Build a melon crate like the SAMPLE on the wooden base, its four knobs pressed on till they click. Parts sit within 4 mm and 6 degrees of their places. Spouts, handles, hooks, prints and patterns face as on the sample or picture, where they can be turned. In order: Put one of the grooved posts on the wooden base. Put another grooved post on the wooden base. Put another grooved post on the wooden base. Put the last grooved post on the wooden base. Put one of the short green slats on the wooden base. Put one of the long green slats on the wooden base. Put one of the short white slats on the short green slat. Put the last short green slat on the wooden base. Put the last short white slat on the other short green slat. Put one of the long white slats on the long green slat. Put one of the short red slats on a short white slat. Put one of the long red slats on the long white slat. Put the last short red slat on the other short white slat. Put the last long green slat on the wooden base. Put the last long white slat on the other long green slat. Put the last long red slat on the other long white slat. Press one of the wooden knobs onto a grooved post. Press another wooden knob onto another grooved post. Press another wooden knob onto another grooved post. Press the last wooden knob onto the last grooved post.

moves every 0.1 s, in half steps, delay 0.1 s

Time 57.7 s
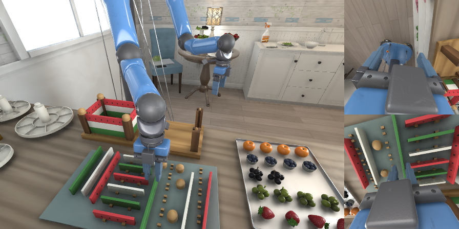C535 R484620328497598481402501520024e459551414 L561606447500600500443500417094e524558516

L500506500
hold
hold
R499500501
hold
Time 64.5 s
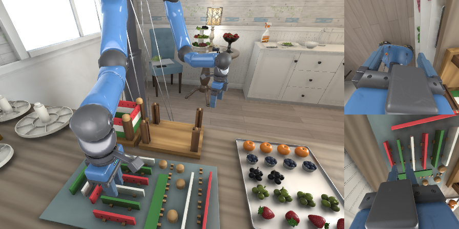C535 R459616316500600500519501598024e449552396 L561625447500600500443500418094e524576516

R500536500e500538500 L500538500e500538500
R500528500e500538500 L500530500e501538499
R499514501e500530500 L500514500e501528499
hold
hold
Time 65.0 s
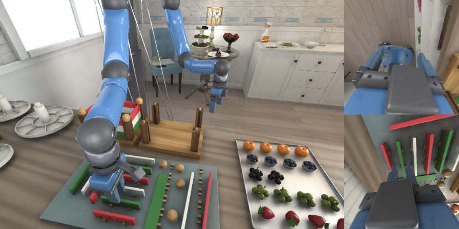C535 R459623316500600499519501598024e449562396 L562632447500600500443500417094e524586516

hold
R501500501
hold
R500512500
R500526500501500499500
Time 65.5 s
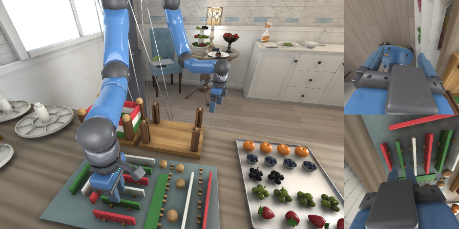C535 R459623316500600499519501598024e449562396 L562632447500600500443500417094e524586516

R500540500
R500546503
R500540503500502500500
R500528500
R500514500
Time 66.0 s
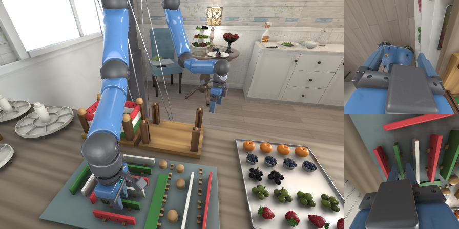C535 R459634317500600500520500598024e449560395 L562632447500600500443500417094e524586516

hold
R500500500
R500500500500500500476
hold
hold
hold
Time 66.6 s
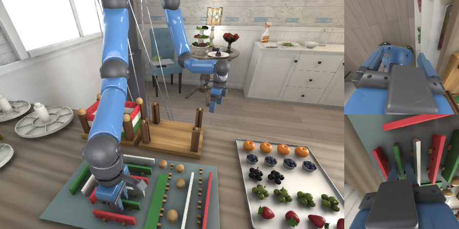C535 R459635317500600500520500598024e449559394 L562632447500600500443500417094e524586516

hold
hold
hold
hold
L500498500
R500490500e500490500 L500490500e500492500
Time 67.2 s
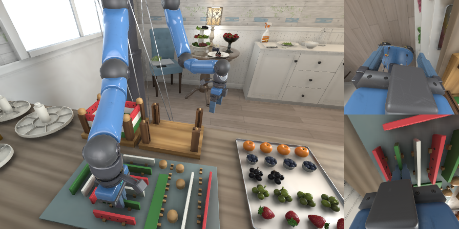C535 R459635316500600500520500598007e449559394 L562632447500600500443500417094e524586516

R500474500e500476500 L499476501e500476500
R499460501e500464500 L499462501e500464500
R500450503e500462503 L499452501e500458500
R500448503e500462503 L500448500e501458499
R500452500e500460500 L500452500e501458499
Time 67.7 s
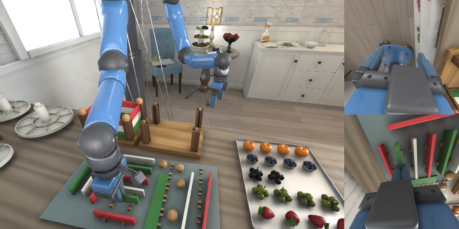C535 R459625317500600500520500598007e449552394 L561623447500600500443500417094e524579516

R500460500e500460500 L500460500e500460500
R500462500e500458500 L500462500e500460500
R500460500e500458500 L501460501e500460500
R500458500e500458500 L501460501e500460500
R499458501e500460500 L499460501e500460500
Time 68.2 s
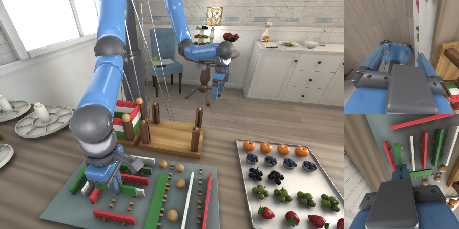C535 R459614316500600500520500598007e449541395 L562611447500600500443500417094e524567516

R499458501e500460500 L499460501e500460500
R500466500e500456497 L500466500e499460501
R500478500e501458496 L500478500e499466501
hold
hold
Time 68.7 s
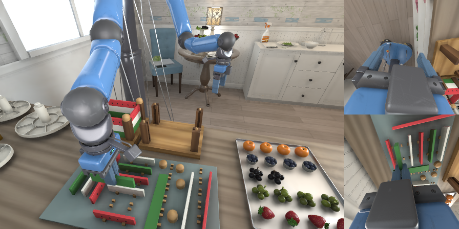C535 R459605317500600500520500598007e449529394 L561603447500600500443500417094e524556516

hold
hold
hold
R514496514
R531494531
R550492552
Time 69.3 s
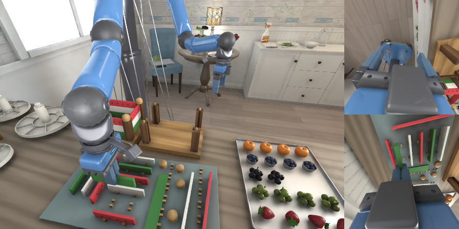C535 R460605318500600500520500598007e450531396 L561603447500600500443500418094e524556516

R565488568
R574488576
R575488578
R575488578
R575490578
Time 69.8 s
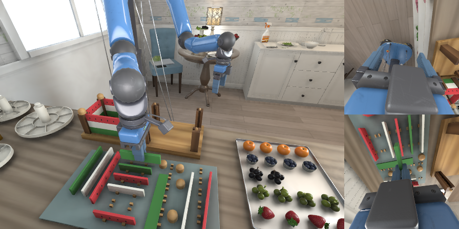C535 R477602336500600500520500598007e456549413 L562603447500600500444500417094e524556516

R575490578
R575490578
R575488578
R576488576
R576488576
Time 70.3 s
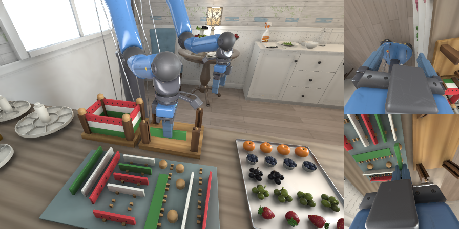C535 R498600358500600500520500598007e462557427 L561603447500600500443500417094e524556516

R574490576
R571490573
R564490566
R548492548501496499500
R531496531501490499500
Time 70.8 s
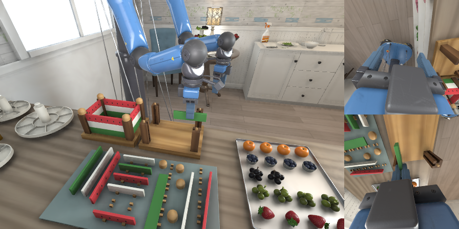C535 R518597378500600500520500598007e468559437 L562603447500600500443500417094e524556516

R517496517500480500500
R508498508500470500500
R504498504501464499500
R503500506500464500500
R503500506500464500500
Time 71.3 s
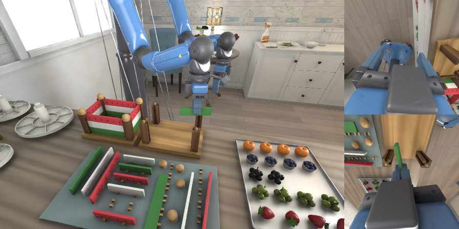C535 R523596383500600501498499600007e469559439 L561603447500600500443500418094e524556516

R506500506500462500500
R506500506500462500500
R504500504500464500500
R504500504500464500500
R504500504500464500500
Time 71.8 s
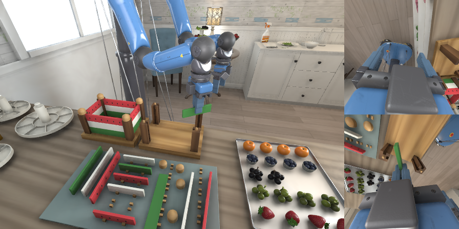C535 R524596385500600501463500593007e470559439 L562603447500600500443500417094e524556516

R503500506500464500500
R503500506500462500500
R504502504500462500500
R504504504500464500500
R504504504500464500500
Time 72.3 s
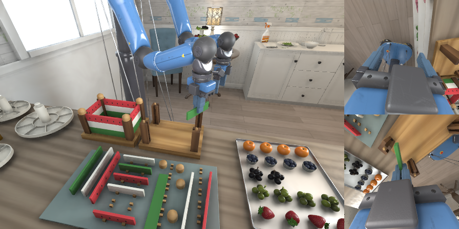C535 R526597386500600500432500573007e470559440 L562603447500600500443500417094e524556516

R504504504500464500500
R504504504500464500500
R501504504500462500500
R500506503500464500500
R501506501500466500500
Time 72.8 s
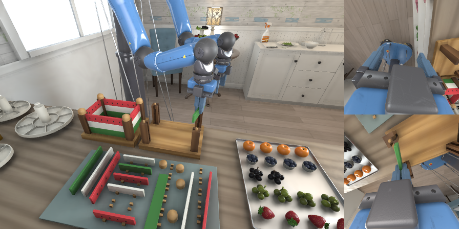C535 R527598387500600500411500545007e471559440 L562603447500600500443500417094e524556516

R501510501500474500500
R500514503500482500500
hold
R500502500500498500500
hold
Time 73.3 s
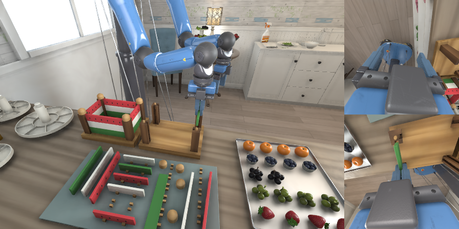C535 R527601388499600500403499525007e470560441 L562603447500600500443500417094e524556516

hold
R500504500501500499500
R500508500500498497500
R500510500
R500512500
R500512500
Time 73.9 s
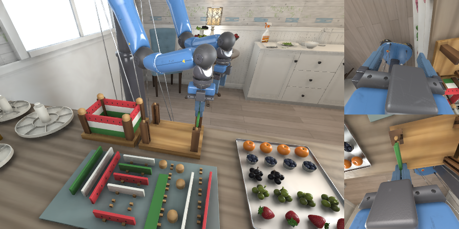C535 R527603387501600500403500523007e470560441 L562603447500600500443500417094e524556516

R499512501
R499508501
R500502500
hold
hold
R500516500
